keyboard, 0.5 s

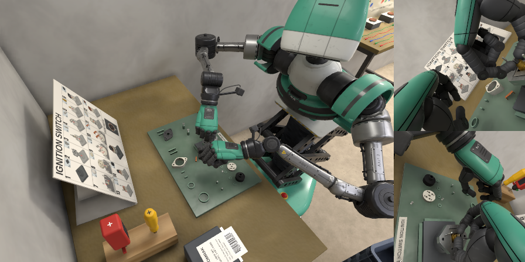R 48 670 563, -6 100 0, -6 0 -100, 0, tips 18 35 107, 19 55 108, 7 45 63, -10 42 56, -22 42 51. L 28 656 446, -59 79 -18, 81 57 -15, 2, tips 18 -34 106, 18 -60 108, 6 -44 75, -10 -40 66, -22 -39 59. Base. Camera 745, 0 74 67, 100 0 0

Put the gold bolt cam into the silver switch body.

R> f1 thumb -1 -5 3 index -1 5 3
